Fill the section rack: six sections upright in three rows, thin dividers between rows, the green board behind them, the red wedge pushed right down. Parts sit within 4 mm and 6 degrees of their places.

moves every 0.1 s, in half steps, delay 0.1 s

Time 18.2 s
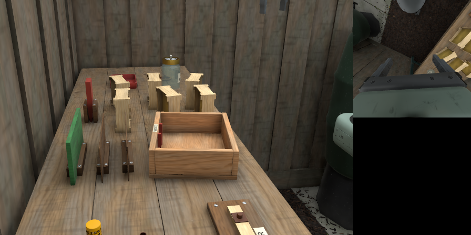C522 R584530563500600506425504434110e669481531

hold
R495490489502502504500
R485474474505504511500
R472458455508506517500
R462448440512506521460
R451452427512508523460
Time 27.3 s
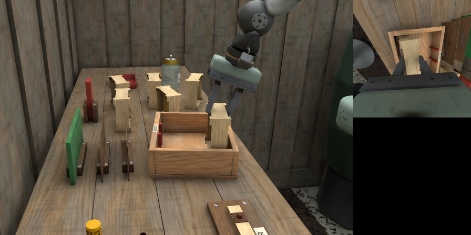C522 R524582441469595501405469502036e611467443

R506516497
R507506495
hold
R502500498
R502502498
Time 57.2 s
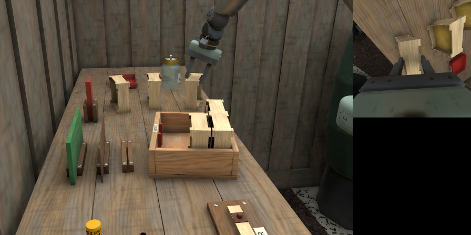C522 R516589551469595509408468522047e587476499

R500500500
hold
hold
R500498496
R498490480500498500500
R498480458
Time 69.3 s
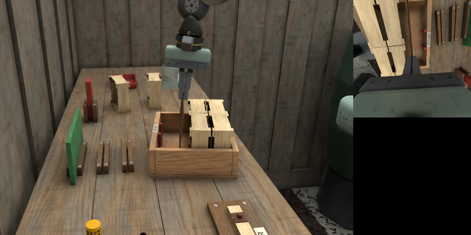C522 R504578463491600499400491502001e589476456

R500536496502500500500
R500542498
R500542498
R500534500e487516491
R500524500
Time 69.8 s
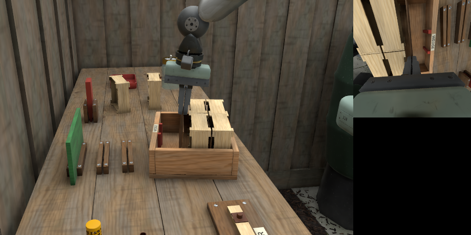C522 R504588462491600500400491502001e585480454

R500514498
hold
R500504500
hold
hold
R500500500
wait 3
R500500500500500500510
R500500500500500500507
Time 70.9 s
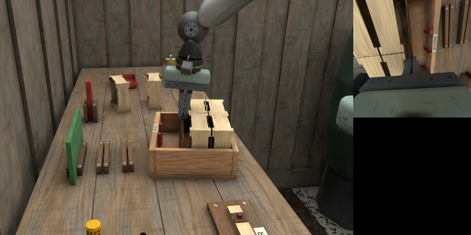C522 R504590462491600500400491502001e585481454

hold
hold
R500498500
R500492500
R502484500
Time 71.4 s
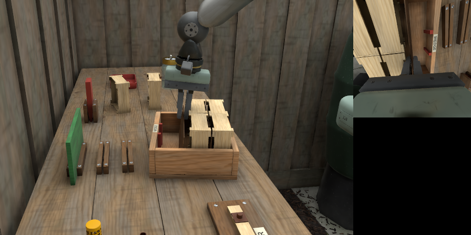C522 R504589462491600500400491502007e585481454

R504476500
R504470500
R502464500
R501462508
R497462526500498502500
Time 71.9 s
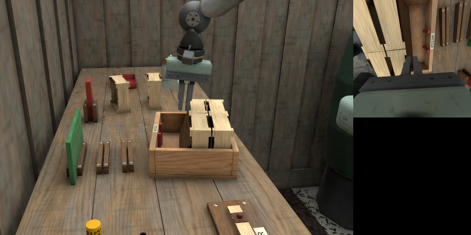C522 R505583462491600500400491502007e588478455

R489470553500498504500
R482488581501498506500
R476500596501498508540e484502539
R474502600501496508540e482506542
R474502600499496508540e481508548
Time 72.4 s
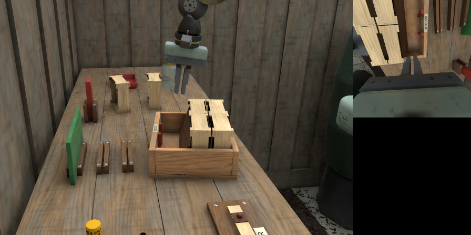C522 R501577481486599500401486500029e587476465

R473502602499496510515
R475502602501496510500
R476502600501496508500
R474502600501498508500
R473502602501498510500
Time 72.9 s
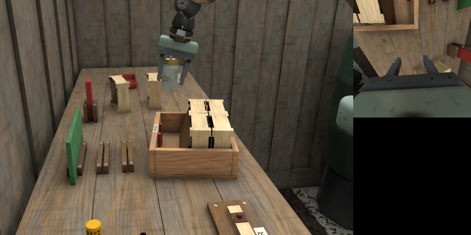C522 R494578509478598500403478496060e581479481

R475502602501496510500e482522556
R474502600499496510500e480526556
R474502600499496508500
R476502600501498508500
R479502590501498508500
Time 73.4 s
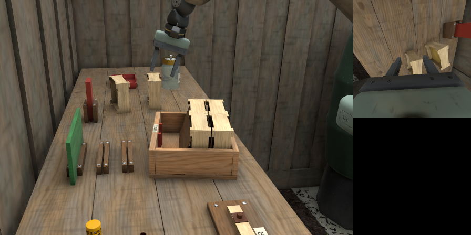C522 R487578537470595499405470493060e576487498

R481500570501498508500
R487500551499498506500
R496500524
hold
hold
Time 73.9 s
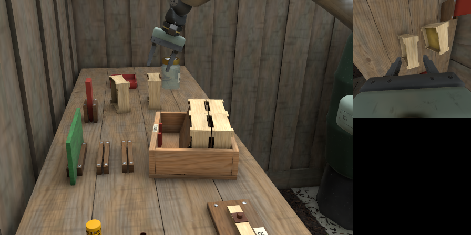C522 R484579551466594498406466491060e575492506

hold
R492516499
R486532499
R482542498
R486540499502500500495
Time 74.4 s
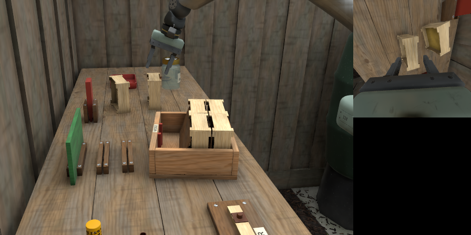C522 R482583551466594498406466492060e573496507

R488528499
R492518499500500500492
R496510500
hold
R500500500
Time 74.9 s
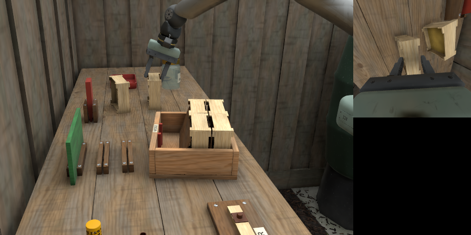C522 R479589551466594499406466491046e571499507

R500500500500500500483
hold
hold
hold
R500498496
R504486480
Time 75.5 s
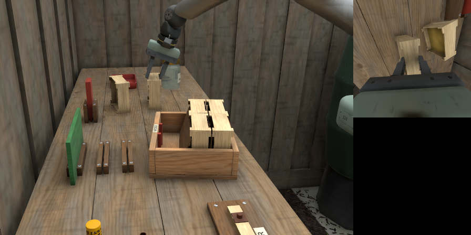C522 R479589551466594499406466491035e571499507

R506472460e510470465
R511456437500502500500
R510448421500504500500
R513444415
R513448411500504500500
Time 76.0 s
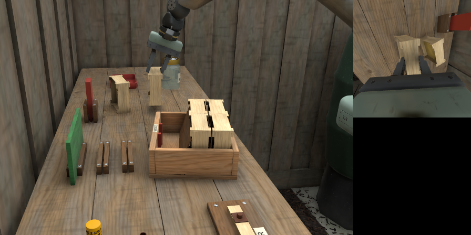C522 R482577533465594500406465493035e576487494

R514456407
R512464403500504498500
R512472399500504498500e525472434
R513480397500504500500e527476434
R515484397500504500500e526478440
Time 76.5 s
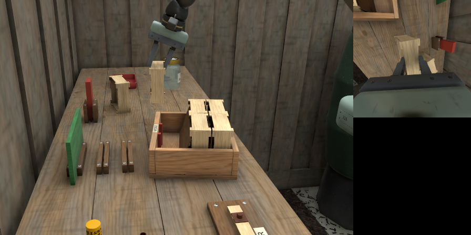C522 R485568506465594501406465497035e584477477

R512486399500506500500e526482444
R513486397e526486444
R515488395498504498500e524490444
R515492397
R515498397500502500500
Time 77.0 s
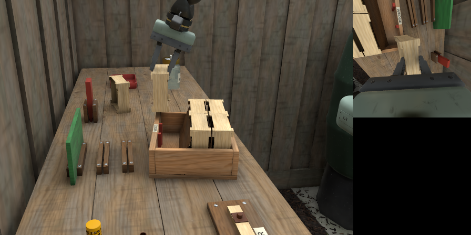C522 R489564478466594502406466501035e591473462

R517504397500502500500
R517510397500502500500
R516514399
R516514403e515510447
R514512419
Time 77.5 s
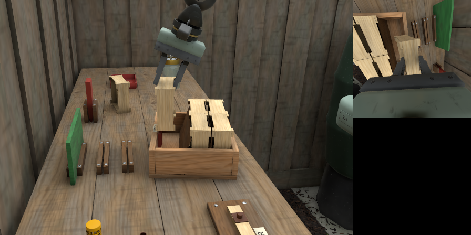C522 R493567450466594503406466502035e596474448

R510510439
R505506468
hold
hold
hold
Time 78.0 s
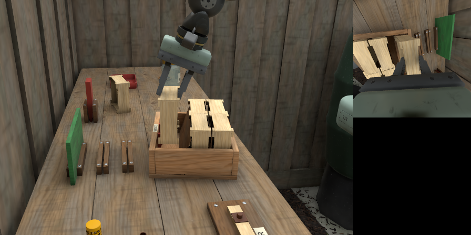C522 R495568442466594503406466502035e597475444

hold
R502514500
R504530500
R502548500
R502560498
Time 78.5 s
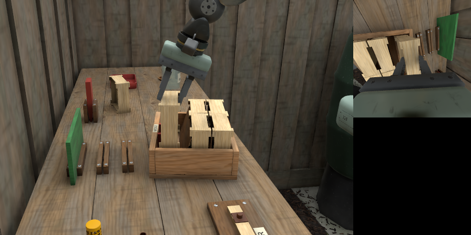C522 R495574442466594503406466502035e595477444

R504556498
R508542499
R516528498
R519516496
R519506496
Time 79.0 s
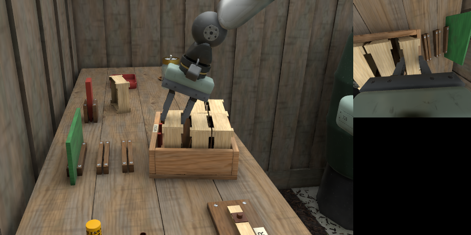C522 R498585441466594503406466502035e593479442

R515504495
R510502497
hold
R502502498
hold
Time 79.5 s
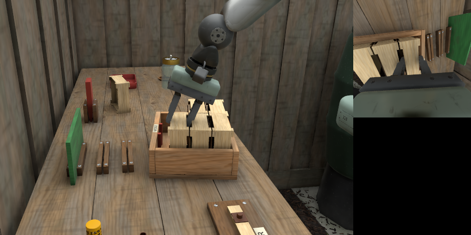C522 R500585440465594503406465502035e595478442

hold
hold
R502502498500500498510
R502502498500500498504
R504498498
R504492500498500500500
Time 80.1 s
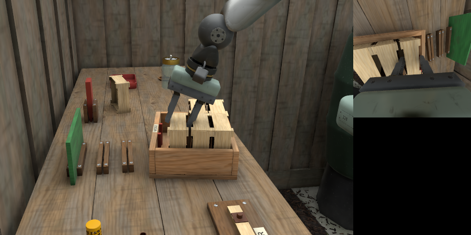C522 R501585440466594503406466502039e595478442

R508478501
R512466501e524484498
R509464509502498500500e522484502
R497466528e511484515
R480476554504496500500
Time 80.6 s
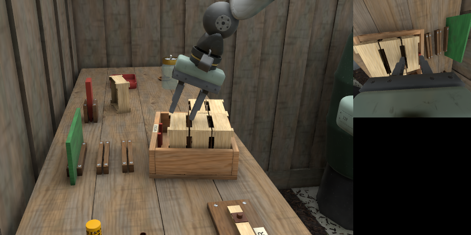C522 R502577443466594503406466501039e599474444

R466490575506494503500
R457500588506492503520
R454504592506492503500
R454502592506492503500
R454502592506492503500
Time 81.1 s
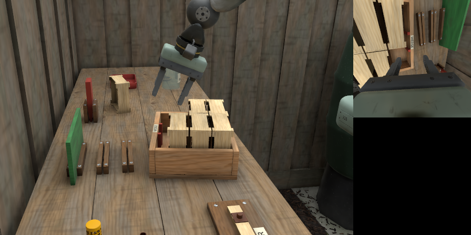C522 R491577466464593506407464493059e590475455

R454502592506492503500e461520542
R455502590506492503500
R455502590508492503500
R454502594506492503500
R454504592506492503500
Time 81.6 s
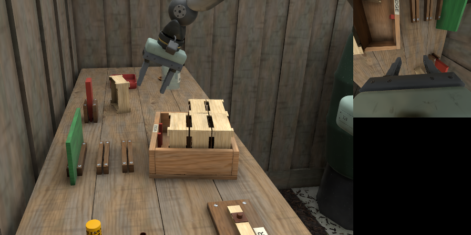C522 R479577491461592508409463483059e580481469

R454502592506492503500
R453502590506492503500
R455502590506492503500e467542547
R454502592508492503500
R455502590508492503500
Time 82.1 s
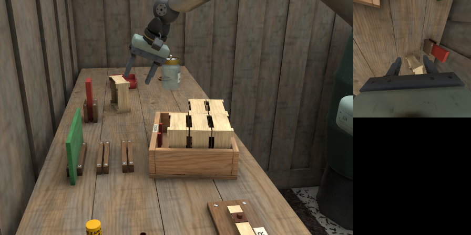C522 R468578514460591510411463475059e573490480

R454502592506492503500
R455502590506492503500
R460502578506494503500
R470502561504496502500
R480500538502496502500
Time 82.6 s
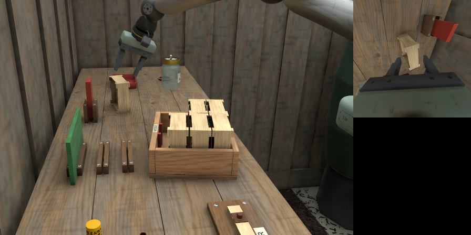C522 R456579539457590512413463466059e564509499

R490500517502498502500
hold
hold
hold
R494516501
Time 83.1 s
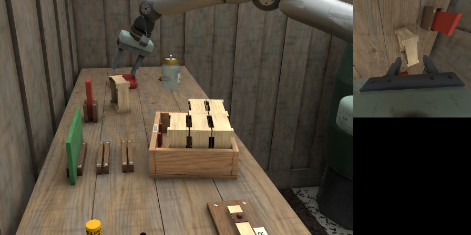C522 R454579541457589512414463465059e563511501

R486532503
R479540504
R481536504500500502495
R486526503
R490516503500500500491
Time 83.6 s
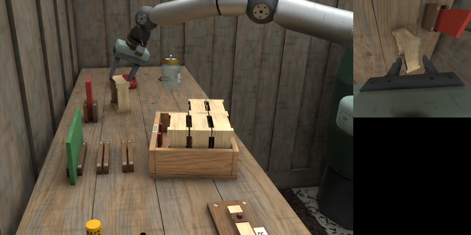C522 R450587541456589512414462465054e560522503

R496510502
R498506502
hold
R500500500
R500498500500500502483
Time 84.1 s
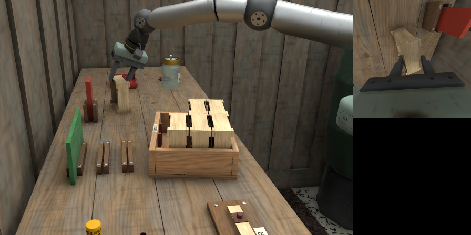C522 R449589542456589512414463465047e560525504

hold
hold
hold
R502498496500502500495
R512488481500504500500
